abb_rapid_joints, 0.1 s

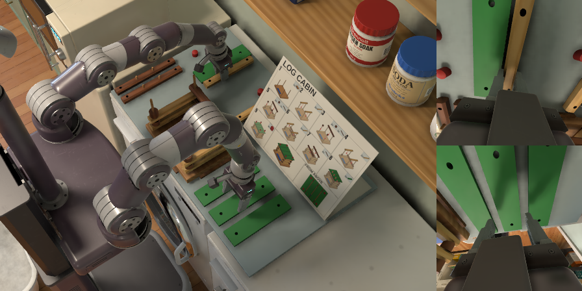R joints 3 36 31 96 -1 27 -3, 390 -208 70, -17 0 -99, 1 -100 0, 68. L joints 3 76 12 37 0 49 -3, 640 223 36, 10 0 -99, 0 -100 0, 25. Torso joints 807. Base. Camera -53 -846 1694, 27 43 -86, 82 -57 -3
T_ROB_R: MoveAbsJ [3.0,36.0,30.9,96.0,-0.9,26.9,-2.7], vmax, fine, tool0;
T_ROB_R: g_MoveTo 67.5;
T_ROB_L: MoveAbsJ [3.4,76.5,11.5,37.4,0.2,48.5,-3.4], vmax, fine, tool0;
T_ROB_L: g_MoveTo 25.0;
Set_torso [807.4];
Set_base [0.0,0.0,0.0];

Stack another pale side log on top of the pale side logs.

T_ROB_L: MoveAbsJ [3.4,75.7,11.7,37.9,0.1,48.6,-3.3], vmax, fine, tool0;
T_ROB_L: g_MoveTo 0.0;
Set_base [0.1,0.0,0.0];
